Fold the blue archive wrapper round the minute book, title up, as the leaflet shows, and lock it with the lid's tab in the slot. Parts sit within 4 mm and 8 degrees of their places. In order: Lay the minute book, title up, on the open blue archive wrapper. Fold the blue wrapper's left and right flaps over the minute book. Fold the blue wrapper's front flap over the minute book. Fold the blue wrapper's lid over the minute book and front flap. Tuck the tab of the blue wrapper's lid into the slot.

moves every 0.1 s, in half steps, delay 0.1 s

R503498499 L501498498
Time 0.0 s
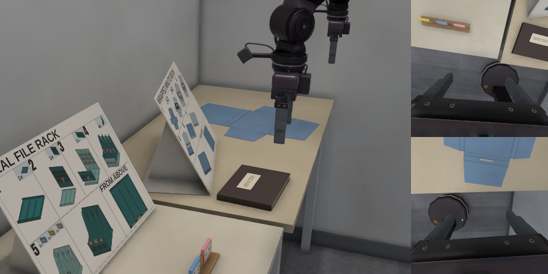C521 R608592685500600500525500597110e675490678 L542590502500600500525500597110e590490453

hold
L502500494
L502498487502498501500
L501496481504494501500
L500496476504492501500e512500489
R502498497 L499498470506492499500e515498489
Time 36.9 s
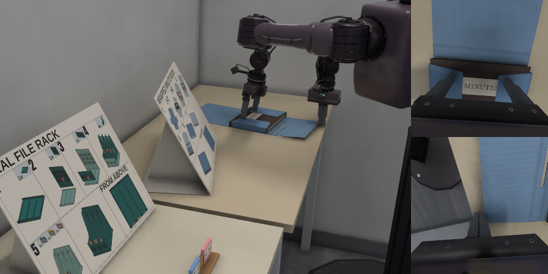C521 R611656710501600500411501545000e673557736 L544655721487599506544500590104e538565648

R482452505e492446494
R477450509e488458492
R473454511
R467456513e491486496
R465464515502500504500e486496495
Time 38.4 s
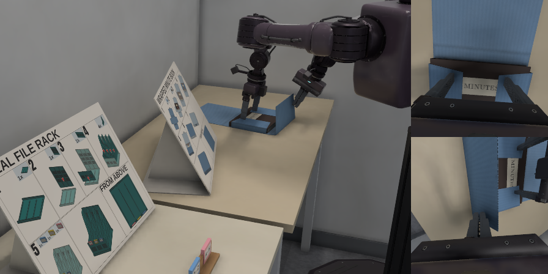C521 R587647722458588521421453540002e679557737 L544655721487599506544500590104e538565648

R508548496
R503540495
R498520499
R493500503
R488490507
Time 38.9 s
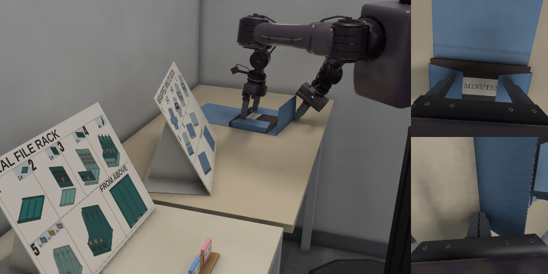C521 R589657721454586523423449539001e680561737 L544655721487599506544500590105e538565648

R483486508502500501500
R479484510502500504500
R475480512504500508500
R471478514505500513500
R468478515508500517500
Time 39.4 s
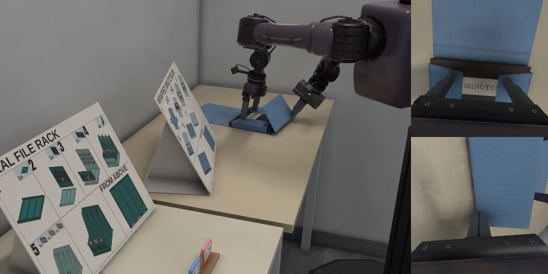C521 R585654723452584524425446538001e679561737 L544655721487599506544500590105e538565648

R470484516509500518500
R471488514511500520500e502504501
R473494511511500520500
R476498510510500521500
R480504508510500521500
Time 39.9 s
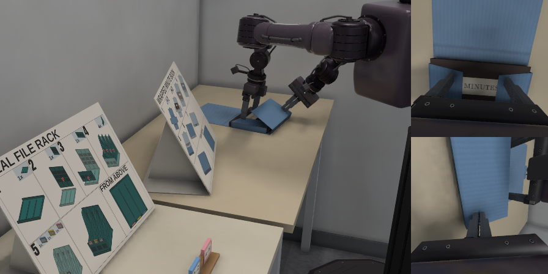C521 R576650727437571531436430532002e680563737 L544655721487599506544500590105e538565648

R484510509511500520500
R491514503509500518500
R497516501507500515500e501524498
R505514496e508526498
R512514493e513522499
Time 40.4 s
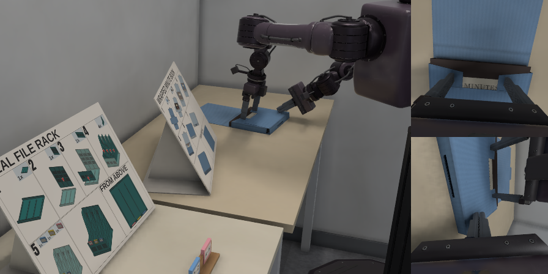C521 R573652729426557537449418526000e681568737 L544655721487599506544500590105e538565648

R513514492
R511514495499500497500
hold
hold
R508518496 L495492494502502501460
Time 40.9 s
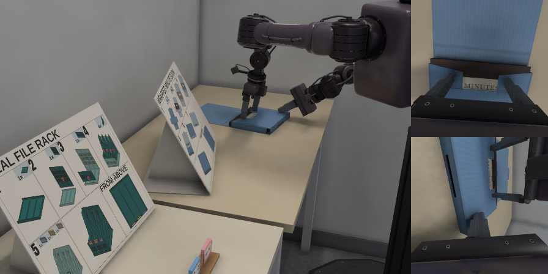C521 R574652729426556537451417525000e683569737 L544655721487599506544500590105e538565648

R508522496 L482478490502502504460
L455470484502500504460
L429474476502498501460
L412488469499496497460
L405498469499496497460e481490468
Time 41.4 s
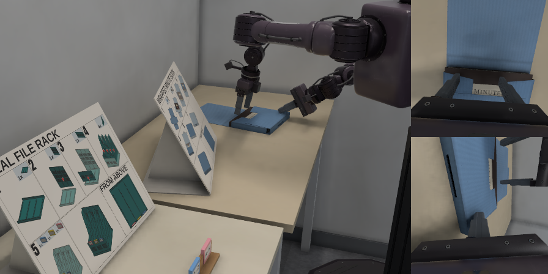C521 R574653729425555537451416525000e683570737 L532649716485599508543500590067e532562640

L403502468499496497460
L406502467498496496460
L421518470493494488460
L436534476489492478472e529514546
L455536484489494480500e539514560
